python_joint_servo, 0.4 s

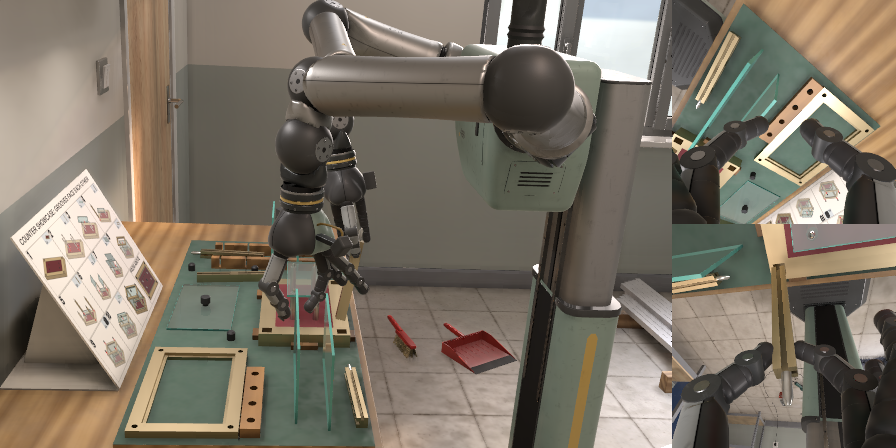R joints 109 6 -103 111 -60 23 -67, 350 91 200, -21 15 -97, -8 -99 -13, 12, tips 0 -15 144, 23 78 145, 0 14 146, -23 79 144. L joints 128 65 -127 114 -82 13 -11, 457 386 218, 0 -1 -100, 82 57 0, 26, tips 0 23 145, 23 -102 129, 0 -21 146, -23 -99 132. Torso joints 792. Base. Camera 479 1323 656, -7 -95 -32, -100 6 5
right.servo_j([1.905, 0.098, -1.804, 1.929, -1.049, 0.404, -1.176])
right.gripper.move(0.012)
right.move_thumb(0.000, -0.015, 0.144)
right.move_index(0.023, 0.078, 0.145)
right.move_middle(0.000, 0.014, 0.146)
right.move_ring(-0.023, 0.079, 0.144)
left.servo_j([2.239, 1.137, -2.212, 1.988, -1.437, 0.232, -0.185])
left.gripper.move(0.026)
left.move_thumb(0.000, 0.023, 0.145)
left.move_index(0.023, -0.102, 0.129)
left.move_middle(0.000, -0.021, 0.146)
left.move_ring(-0.023, -0.099, 0.132)
torso.move(0.792)
base.move(0.000, 0.000, 0.000)

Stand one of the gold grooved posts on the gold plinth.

right.servo_j([1.899, 0.084, -1.834, 1.917, -1.020, 0.398, -1.231])
right.gripper.move(0.001)
right.move_thumb(0.000, 0.002, 0.137)
right.move_middle(0.000, -0.013, 0.132)
left.servo_j([2.239, 1.138, -2.212, 1.988, -1.436, 0.231, -0.186])
left.move_thumb(0.000, 0.022, 0.145)
left.move_middle(0.000, -0.022, 0.146)
left.move_ring(-0.023, -0.103, 0.128)
